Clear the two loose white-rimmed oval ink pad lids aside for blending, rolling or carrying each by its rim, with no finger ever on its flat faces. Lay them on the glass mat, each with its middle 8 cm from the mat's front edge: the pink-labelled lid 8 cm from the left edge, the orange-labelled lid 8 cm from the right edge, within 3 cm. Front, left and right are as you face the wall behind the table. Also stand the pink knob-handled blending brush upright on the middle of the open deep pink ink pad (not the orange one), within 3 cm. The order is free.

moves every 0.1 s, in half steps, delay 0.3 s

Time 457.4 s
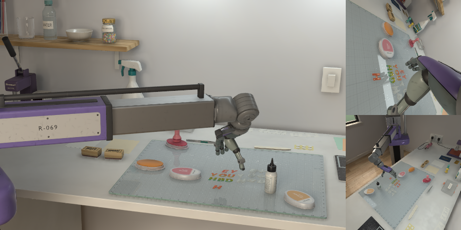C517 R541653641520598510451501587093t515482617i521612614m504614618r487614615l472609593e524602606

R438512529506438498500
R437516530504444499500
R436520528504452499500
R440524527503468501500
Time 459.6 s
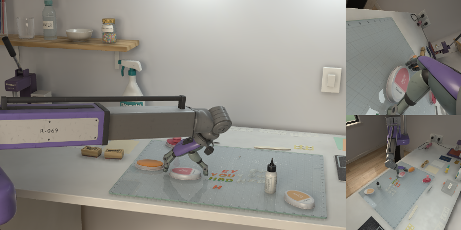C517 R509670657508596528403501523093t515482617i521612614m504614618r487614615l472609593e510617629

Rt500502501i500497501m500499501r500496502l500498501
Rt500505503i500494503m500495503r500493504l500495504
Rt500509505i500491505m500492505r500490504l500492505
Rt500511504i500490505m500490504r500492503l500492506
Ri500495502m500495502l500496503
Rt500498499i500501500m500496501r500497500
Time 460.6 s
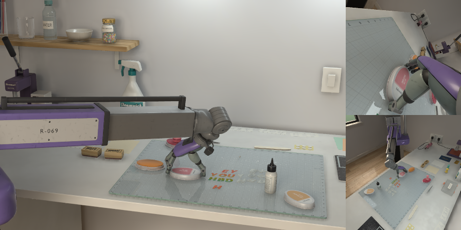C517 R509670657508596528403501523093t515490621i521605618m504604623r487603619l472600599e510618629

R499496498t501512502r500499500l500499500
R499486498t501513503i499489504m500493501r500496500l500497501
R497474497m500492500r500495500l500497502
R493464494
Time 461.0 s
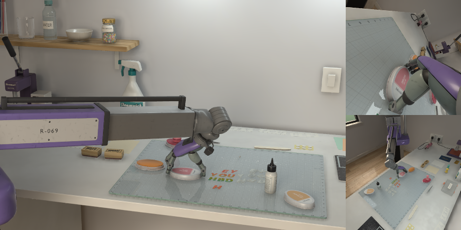C517 R509670657508596528403502523093t514491622i522604619m504601623r487600619l472598600e510617629

R489460493t500515503i499490503m501496500
R486464492i499493502m501498500
R486474492
R493486494
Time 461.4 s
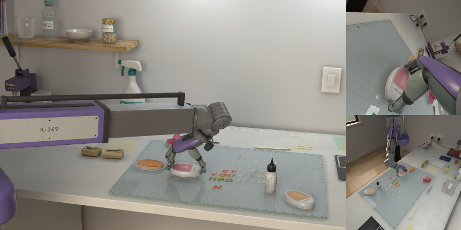C517 R508665657508596528403502523093t515489622i521601620m503598623r488595619l472595602e509614628

hold
R499498498
hold
R495498498
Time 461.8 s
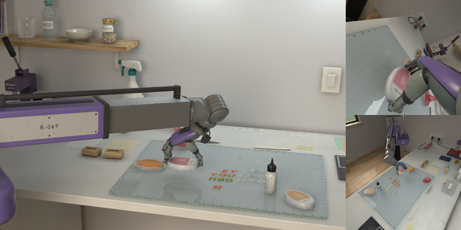C517 R506660655508596528403502523093t515489622i521602620m504599623r488595619l472595602e507609627

R481498490500504500500
R464498479500510500500
R446500471502520499500
R434502467502528499500
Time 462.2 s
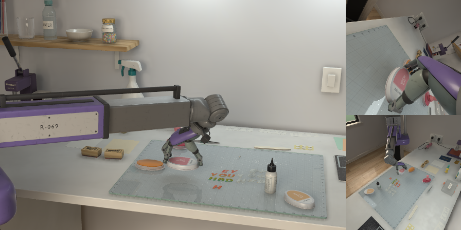C517 R505660655508596528403502524093t515489622i521602620m504599623r488595619l472595602e507609627

R426502462501532502500
R421504459501534502500
R426510462500534500500t500515502m501496501
R433514463500530500500
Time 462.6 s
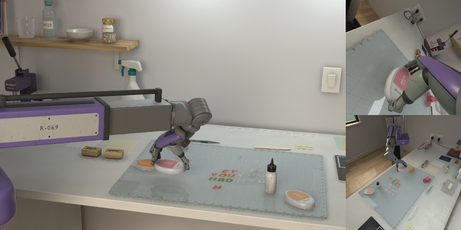C517 R494660649513595527408502539093t515490622i521602620m504599623r487595619l472595602e494609619

R446522469500518500500
R457530478501508502500
R476530488
R490526495
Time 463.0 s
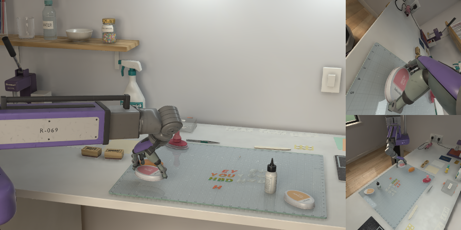C517 R479663641519595523420501560093t515490622i521602620m504599623r487595619l472595602e473611606

R497516499
hold
hold
Rt501507502i500496501m500498500
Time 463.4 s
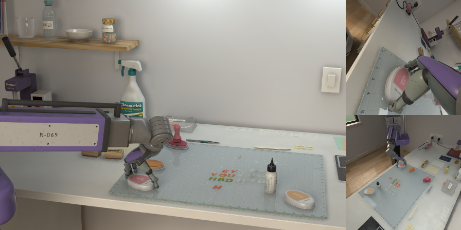C517 R474670639519595523421501561093t514490622i521602620m504599623r487595619l472595602e466616603

R499500498500498500500t501500500i501500500m500499500
Rt500499500i500501500m500501500r500501500
Rt500500499l500501500
R502498499t500499499i499500500m500501500r500502500l500502499
Ri500501500m500502500r500502500
R499494498t500495497i500508496m500505499r500505500l500504498
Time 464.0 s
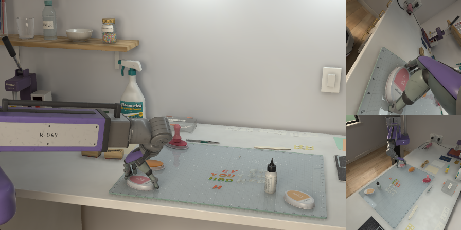C517 R474670639519595523421501561093t514488621i522603619m504599623r487595619l472595602e466617603

R499488498t502491495i500512493m500513495r500509499l500509495
R499474498t501493497i500510495r500511497
R499460498t499498498r500513495l500510493
R496442495t499502500
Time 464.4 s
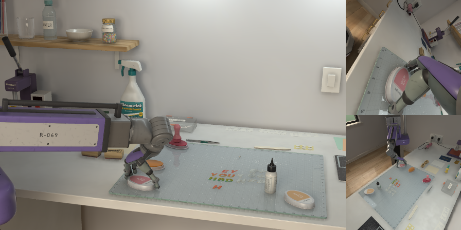C517 R474669639519596523420501561093t514486620i521605618m504602623r487598619l472597601e467616603

R491428493i500497500
R488422490t501501501
R485426489
R484436487
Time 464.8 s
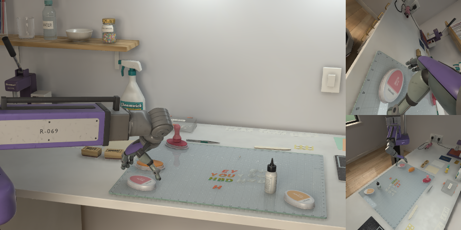C517 R474661639519596523420501561093t514481617i521615613m504613618r487612615l472608594e466610603

R485448489500500500500
R488460490
R493474492
R496486495
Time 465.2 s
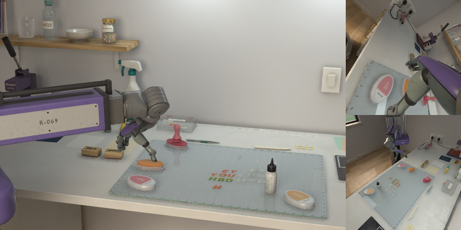C517 R471646636519595523420501561093t515481617i521612614m504613618r487614614l472609593e463597601

hold
hold
hold
hold
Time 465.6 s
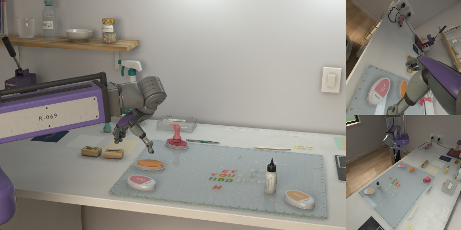C517 R469640635519595523421501561093t515481618i521612614m504613618r487614614l472609593e461592599

hold
R501500497
hold
hold
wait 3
